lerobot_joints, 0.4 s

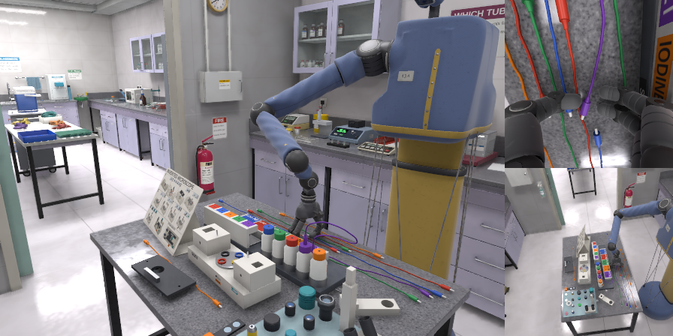R joints 50 48 -86 108 -72 -32 164, 540 -247 7, -2 1 -100, 94 -33 -2, 25, tips 0 -23 154, 15 25 160, -15 25 160. Torso joints 917. Base. Camera 1671 472 690, -71 -65 -27, -67 74 -1
{"j1.pos": 50.2, "j2.pos": 47.8, "j3.pos": -86.2, "j4.pos": 108.3, "j5.pos": -72.3, "j6.pos": -31.7, "j7.pos": 163.9, "grip.pos": 16, "thumb_x.pos": 0.0, "thumb_y.pos": -22.5, "thumb_z.pos": 154.5, "index_x.pos": 15.2, "index_y.pos": 24.6, "index_z.pos": 160.1, "middle_x.pos": -15.2, "middle_y.pos": 24.5, "middle_z.pos": 160.2, "t1.pos": 917.3, "forward.pos": 0.0, "left.pos": 0.0, "turn_left.pos": 0.0}

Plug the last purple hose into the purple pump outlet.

{"j1.pos": 50.1, "j2.pos": 47.8, "j3.pos": -86.4, "j4.pos": 108.8, "j5.pos": -71.9, "j6.pos": -33.3, "j7.pos": 164.1, "grip.pos": 17, "thumb_x.pos": 0.0, "thumb_y.pos": -24.0, "thumb_z.pos": 161.3, "index_x.pos": 15.2, "index_y.pos": 20.6, "index_z.pos": 160.1, "middle_x.pos": -15.2, "middle_y.pos": 20.5, "middle_z.pos": 160.2, "t1.pos": 916.2, "forward.pos": 0.0, "left.pos": 0.0, "turn_left.pos": 0.0}
